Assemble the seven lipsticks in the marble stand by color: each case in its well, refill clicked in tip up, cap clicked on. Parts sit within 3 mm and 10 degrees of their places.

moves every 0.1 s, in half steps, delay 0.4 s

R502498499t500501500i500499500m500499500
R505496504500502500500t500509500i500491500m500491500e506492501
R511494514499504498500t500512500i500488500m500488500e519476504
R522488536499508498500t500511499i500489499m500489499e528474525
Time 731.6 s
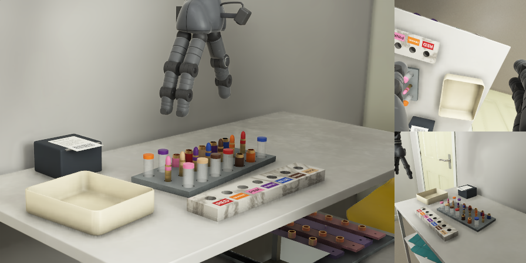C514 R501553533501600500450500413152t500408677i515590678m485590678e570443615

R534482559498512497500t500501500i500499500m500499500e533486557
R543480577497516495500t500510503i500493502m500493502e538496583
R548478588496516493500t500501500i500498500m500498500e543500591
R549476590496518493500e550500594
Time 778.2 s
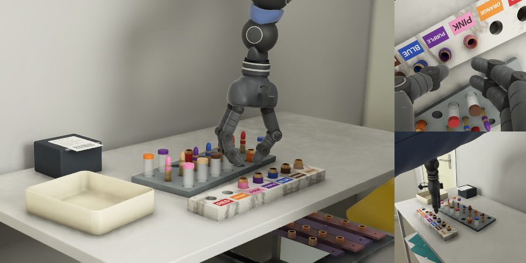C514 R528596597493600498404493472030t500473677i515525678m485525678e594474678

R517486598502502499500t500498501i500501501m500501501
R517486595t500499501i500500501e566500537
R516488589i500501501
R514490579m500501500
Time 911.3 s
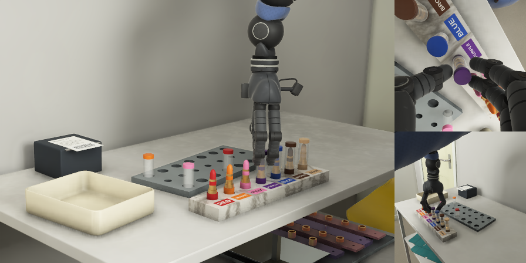C514 R536595593501600491509491401023t500477676i515523678m485523677e599466678

R409496498502506499500e454502460
R395508498503506501500t500503499i500497499m500498499e442512453
R393512499504506502500t500501500i500499500m500498500e442518453
R397514501504506502500t500504499i500498499m500497499e442522453
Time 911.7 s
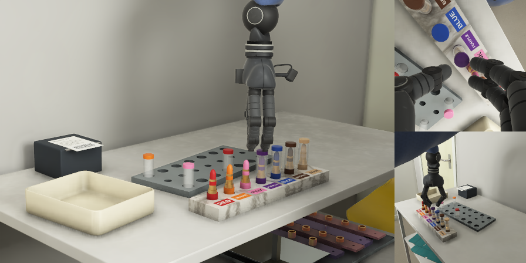C514 R531587593501600491508491401026t500475676i515524678m485524677e600463676

R408520501504506502500t500506498i500496499m500495499e446526456
R433524499t500499500i500501500m500501500e459526469
R464524499501504502500i500501501m500501501e474524485
R487516499e489516497
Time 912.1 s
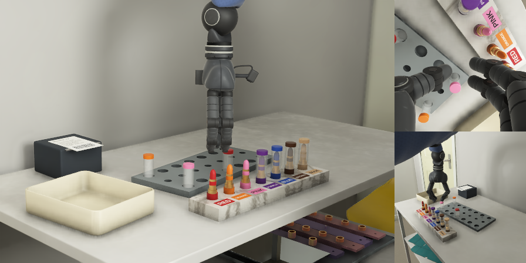C514 R509589593501600492504492400024t500476676i515522678m485523678e589464667

Rt500499501
hold
R501496497
R501498497
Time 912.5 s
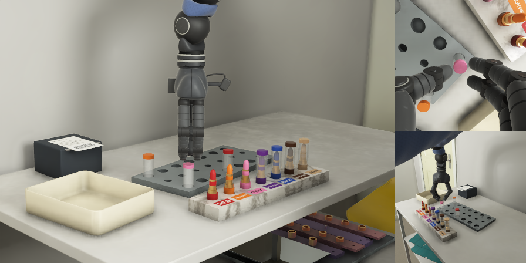C514 R497594594501600493501493400023t500477676i515522678m485522678e580468660

R501506497
R501516497
R501524497
R501526497
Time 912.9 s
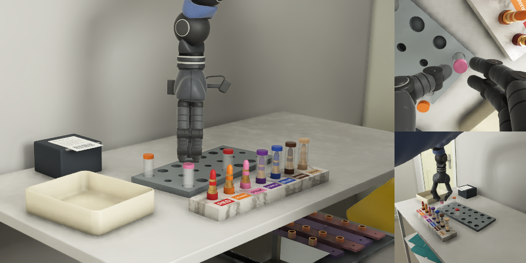C514 R497594594500600493501493400023t500476677i515523678m485522678e580468660

R501522497
R501514497
R501506497
hold
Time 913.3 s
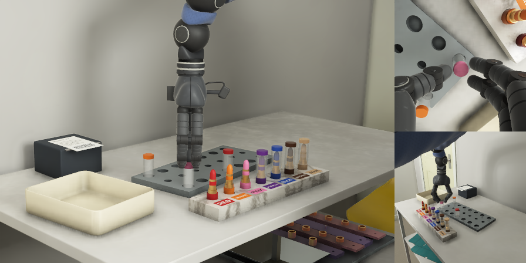C514 R497598594500600493501493400023t500476677i515523678m485522678e579471660

hold
Rt500505500i500495500m500495500
hold
R502498499t500505500i500495500m500495500
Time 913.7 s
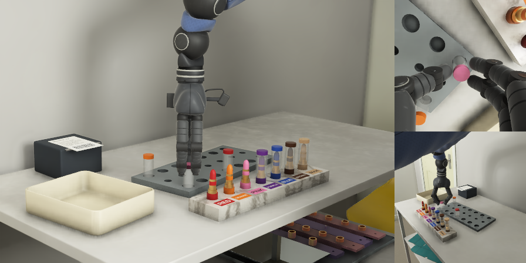C514 R497602594500600493501493400023t500476677i515523678m485522678e578473660

Rt500503499i500498499m500497499
Rt500510496i500493497m500493497
Rt500514494i500490496m500489496
Rt500512495i500491497m500491497
Rt500512495i500491497m500490496
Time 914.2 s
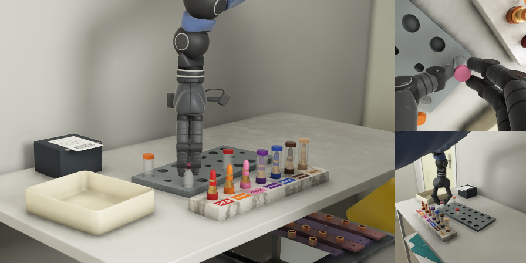C514 R497602594500600493501493400016t500480677i515519678m485519678e578473660

Rm500490497
hold
R501490497i500490497
R501474497
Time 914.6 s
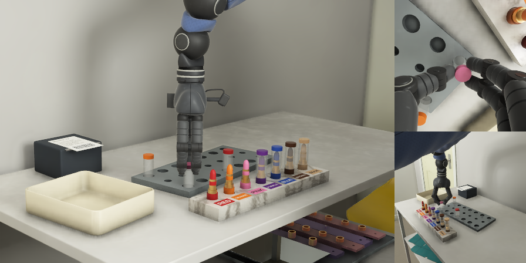C514 R497602594500600493501493400013t500482676i515518677m485517678e578473660

R508456495
R522442491e521464503
R542438483t500510496i500491497m500491496
R563440477i500492497
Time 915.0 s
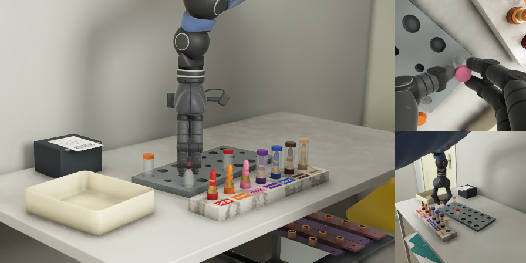C514 R497601594500600493501493400013t500482676i515518677m485517678e578473660

R577446473497500499500m500492497
R582450472e542472530
R581458475t500511496i500491497m500491497e540474527
R577464473498500497500e535480523
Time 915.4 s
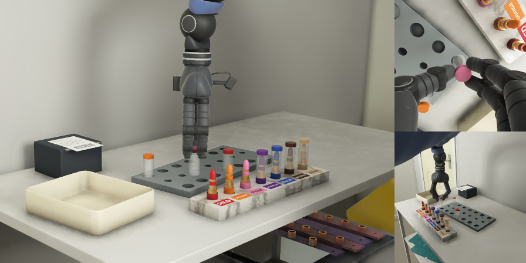C514 R501591592500600493501493400013t500482676i515518678m485517678e582466661

R563482477e525494522
R540498484499500498500e511504514
R521508492e502512511
R508506495499500498500e501508506
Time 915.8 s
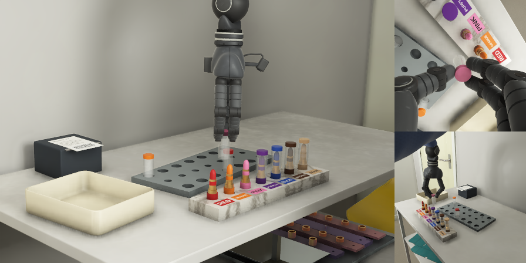C514 R518580587499600492501492400013t500482676i515518678m485517678e592459667

hold
R501496497
hold
R501504497
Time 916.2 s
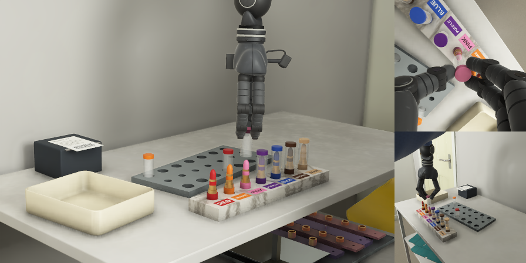C514 R527579584499600491501491400013t500482676i515518678m485517678e595458670

R498514497
R498528497
R499542498
R501544497
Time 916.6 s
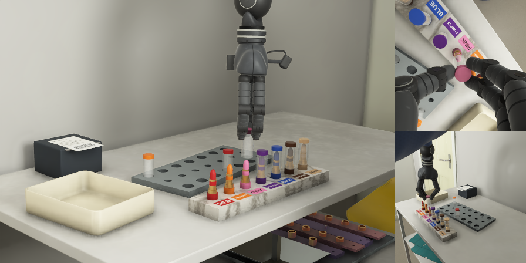C514 R527579584500600491500491400013t500482676i515518678m485517678e595458670

R501534497
R502520496
R502512496
R501508497e498504501
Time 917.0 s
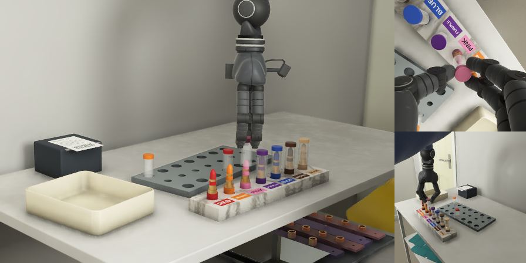C514 R527585584500600491500491400013t500482676i515518678m485517678e593462670

R501508497
R501510497
R501514497
R499516498
